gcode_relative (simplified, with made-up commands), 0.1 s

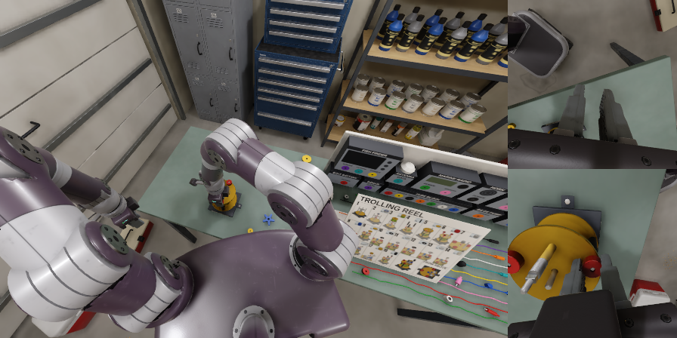R 365 56 133, 0 1 -100, -96 27 0, 23. L 304 341 240, 0 0 -100, 87 50 1, 22. Base. Camera 9 -12 902, 53 -12 -84, -22 -98 0

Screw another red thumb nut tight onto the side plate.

T1 G91 G1 X0.4 Y0.1 Z-0.1 A0.0 B0.0 C-5.9 S13.3
